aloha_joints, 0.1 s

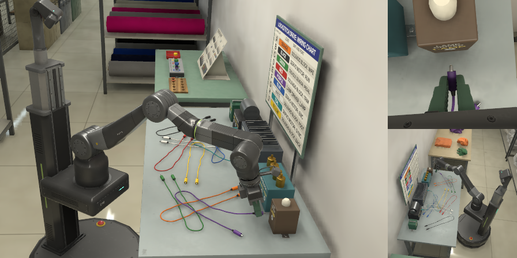R joints 1 61 30 10 75 -35, 827 -46 72, 25 16 -95, 53 -85 0, 11. Torso joints 296. Base. Camera 1137 -1179 921, -40 81 -43, 88 47 5
[0.025, 1.060, 0.517, 0.173, 1.310, -0.603, 0.10, 0.296, 0.000, 0.000, 0.000]

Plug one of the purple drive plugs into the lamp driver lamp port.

[0.015, 1.102, 0.469, 0.170, 1.318, -0.599, 0.00, 0.296, 0.000, 0.000, 0.000]
